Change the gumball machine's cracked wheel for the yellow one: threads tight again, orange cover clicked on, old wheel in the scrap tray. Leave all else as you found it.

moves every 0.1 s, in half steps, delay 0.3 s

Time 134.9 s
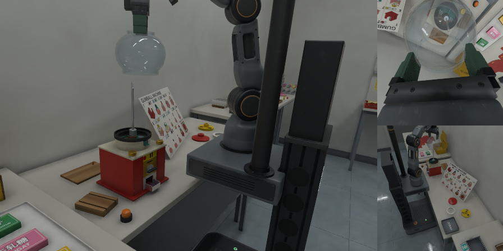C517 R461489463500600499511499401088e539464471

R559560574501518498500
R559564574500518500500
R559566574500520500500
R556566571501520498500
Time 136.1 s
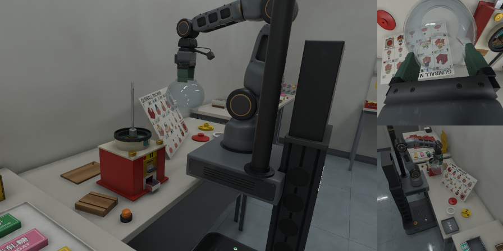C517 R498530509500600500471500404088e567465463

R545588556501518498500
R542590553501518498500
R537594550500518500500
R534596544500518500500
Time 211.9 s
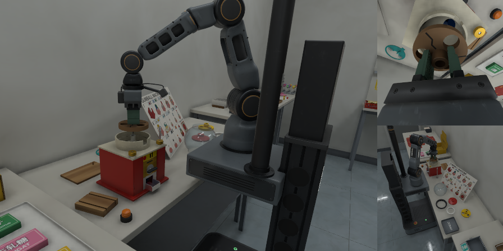C517 R454559455500600500518500402029e526468467

R574506588500516500500
R574508588501516498500
R574510588501516498500
R574512591501518498500
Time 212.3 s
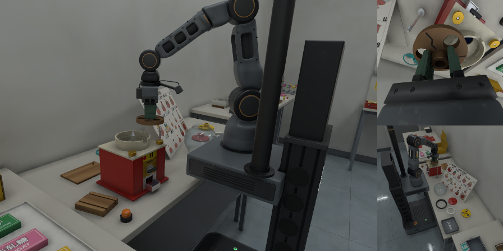C517 R467558471500600499509499400029e538464472

R574514591501518498500
R575514589501516498500
R575516589500516500500
R574516591500516500500
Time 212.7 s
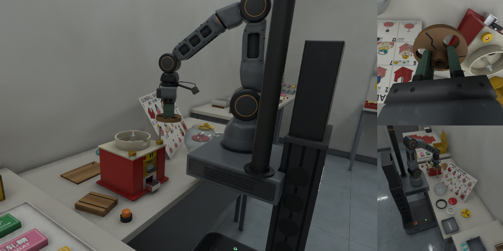C517 R483560490500600499497499400029e549463473

R574516591501518498500
R572516589503518500500
R574518588501516498500
R574518588501516498500
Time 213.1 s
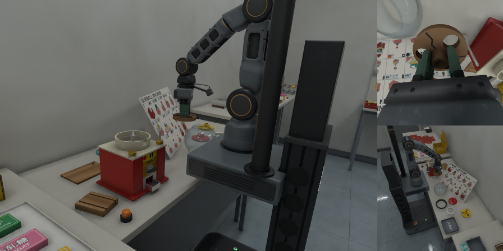C517 R498564509500600499485499401029e554463471

R572518589501516498500
R574518591501516498500
R572520589501516498500
R572520589501516498500
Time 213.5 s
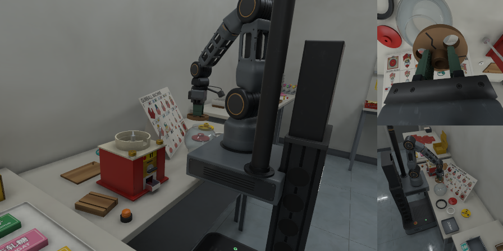C517 R514568527499600499473499404029e551463473

R572520589501516498500
R573522592501518498500
R573522592501518498500
R572522589501516498500
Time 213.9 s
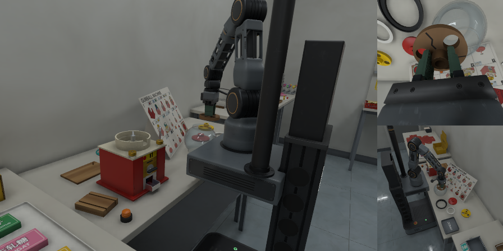C517 R529572546500600499462499408029e547464485

R572522589501516498500
R574524591501516498500
R572526589501516498500
R572526589501516498500
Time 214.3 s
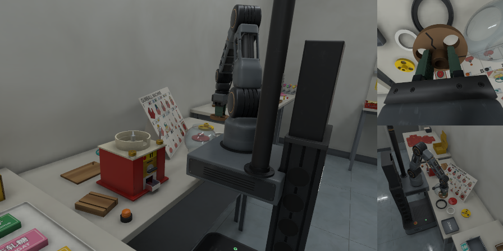C517 R545576564500600499451499413029e549469501

R572526589502516501500
R572526589502518501500
R572528589501518498500
R571530588501516498500
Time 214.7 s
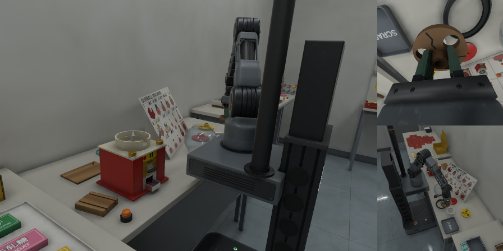C517 R560581583500600499441500419029e554477516

R571534588501516498500
R569536587501514498500
R563536579500510500500
R546534558
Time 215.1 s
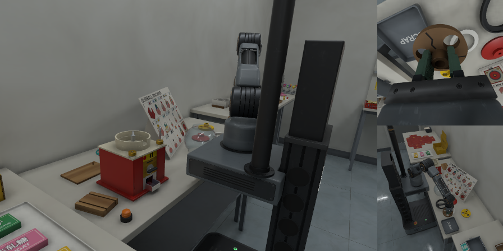C517 R575587601500600499432499427029e561489530

R530532539
R515520519
hold
hold
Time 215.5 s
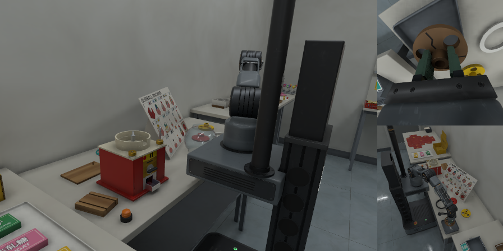C517 R587594615500600499427499431029e568507541

hold
R500518503
R499534504
R499548502
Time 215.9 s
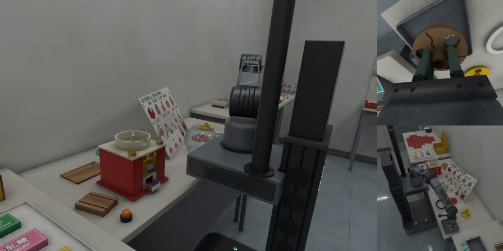C517 R588596617500600500427500431029e569511542

R500548500
R500542500
R500532500
R500526500
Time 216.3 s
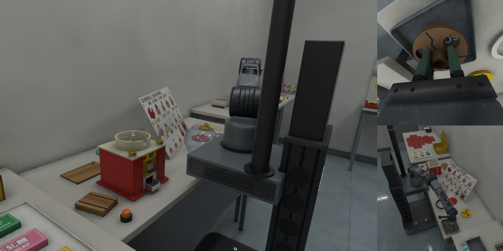C517 R588603617500600499427499431029e569515544

R500522500
R500512500
R500506497500500500500
hold
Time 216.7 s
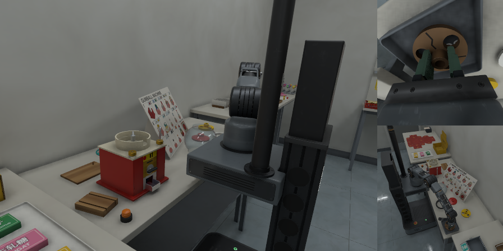C517 R588610617500600500427500431030e570520545

hold
R498504499
R498502499499500502517
R498500499
hold
R498500499500500500500
R500500500
R500500500
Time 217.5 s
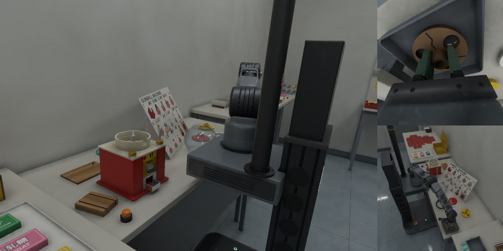C517 R588610617500600500427500431029e570520545

hold
hold
hold
R500478500
R500456500
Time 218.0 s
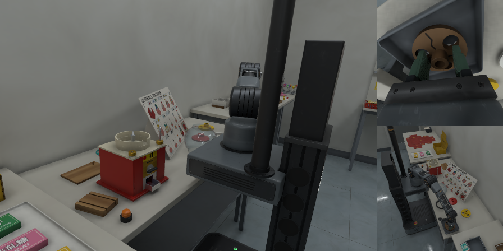C517 R588611617500600500427500431046e570520545

R493444502
R479448504500498500500
R450454512500494500500
R425460518500492500500
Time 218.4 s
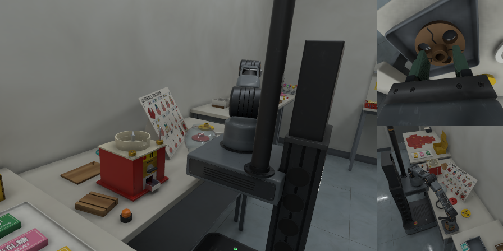C517 R588605617500600500427500431046e569517545

R409470523500490500500
R403478523500490500500
R398486524500490500500
R398492524500492500500
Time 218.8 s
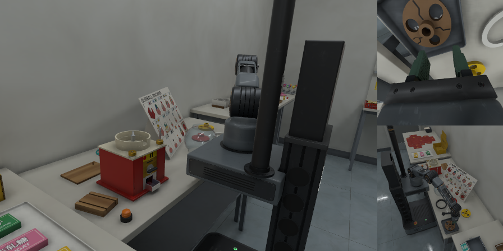C517 R576595620500600500430500428046e564512544

R398498524499492502500
R399504523499490502500
R403514523500490500500
R416522520500492500500
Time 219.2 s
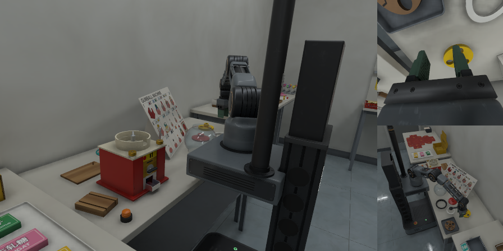C517 R555593625500600500435500424046e554513545

R441530514
R467530507500498500500
R488520503
hold
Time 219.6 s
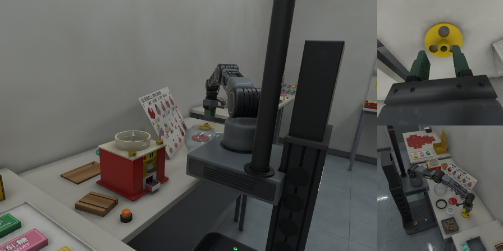C517 R535596630500600499440500420046e544523548

hold
R500498500
R500502500
R499518502
R498536503
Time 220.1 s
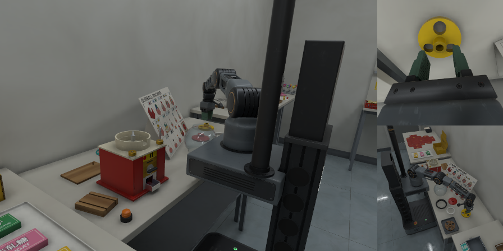C517 R533599630500600499441500420046e542529549

R499544502
R500542500
R500534500
R500528500
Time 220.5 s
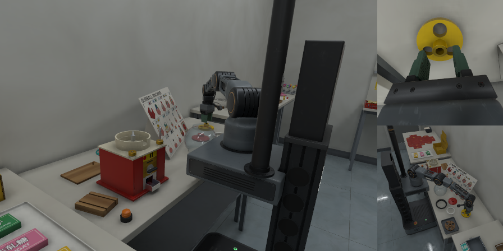C517 R532604631500600499441500420046e542532550

R500514500
hold
R500500500
R500500500502500501460
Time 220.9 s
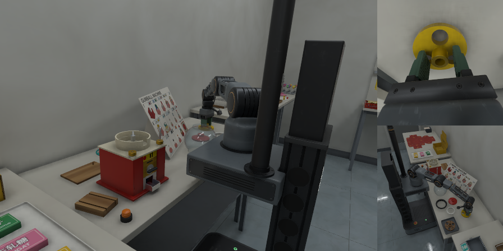C517 R532611631500600499441500420046e542538550

R500500500502500501460
R500498500500500500460
R500500500500500500460
R500500500500500500466
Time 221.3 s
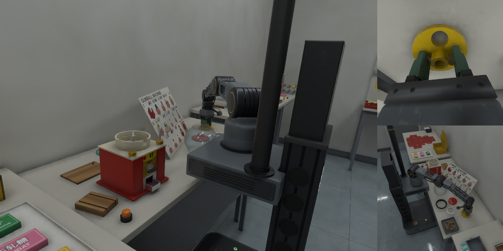C517 R532611631500600500441500420046e542537550

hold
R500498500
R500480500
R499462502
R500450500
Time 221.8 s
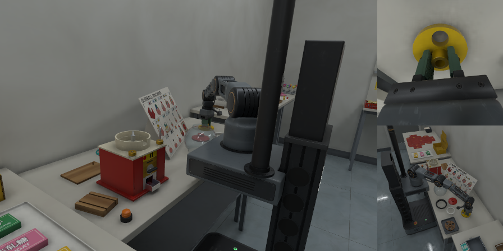C517 R533611631500600500441500420029e542537550

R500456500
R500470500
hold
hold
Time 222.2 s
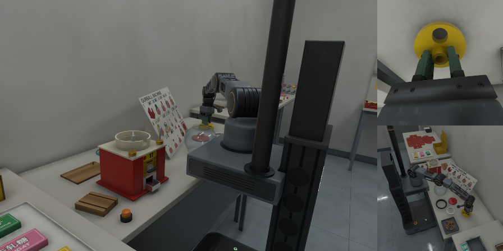C517 R532605631500600500441500420030e542532550

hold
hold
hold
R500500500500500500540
